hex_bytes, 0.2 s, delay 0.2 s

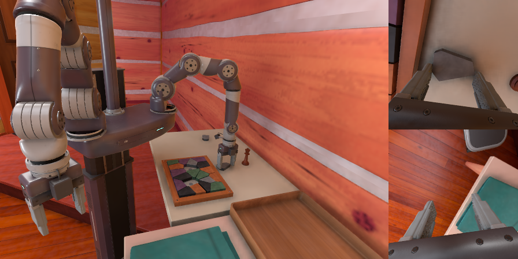R -268 363 349, -1 100 1, 60 0 80, 65. L 203 589 966, 0 100 0, 90 0 43, 73. Base. Camera 614, 2 38 93, 100 -5 0

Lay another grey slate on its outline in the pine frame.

8008008008008008004EF8117A671F7FA7FF8384C9800800800
